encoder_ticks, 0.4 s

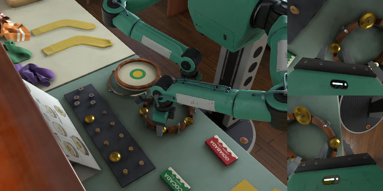R joints 84 2 -106 111 -102 77 21, 353 101 31, -1 0 -100, -100 -2 1, 51. L joints 86 40 -106 108 81 -73 18, 532 161 31, 1 -1 -100, -80 -60 0, 52. Torso joints 596. Base. Camera 967 675 877, -40 -58 -71, -82 58 -1
3001,2067,839,3315,887,2922,2284,51,3025,2498,847,3280,2965,1215,2250,52,596,0,0,2048

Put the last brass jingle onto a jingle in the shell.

3009,2067,847,3319,898,2928,2278,52,3028,2498,850,3283,2969,1212,2251,57,596,0,0,2048
